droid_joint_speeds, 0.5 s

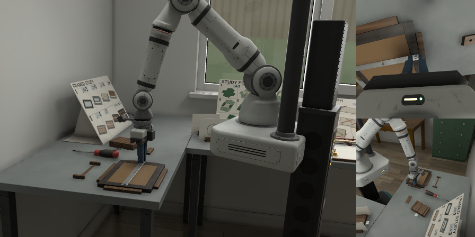R joints -37 44 122 0 15 -157, 401 260 30, -1 -1 -100, 25 -97 1, 15. Torso joints 489. Base. Camera -292 1182 450, 50 -84 -22, -85 -52 5

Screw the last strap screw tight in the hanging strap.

[-0.01, 0.00, -0.01, -0.03, 0.01, -0.07, 1.00, 0.000, 0.000, 0.000, 0.000]
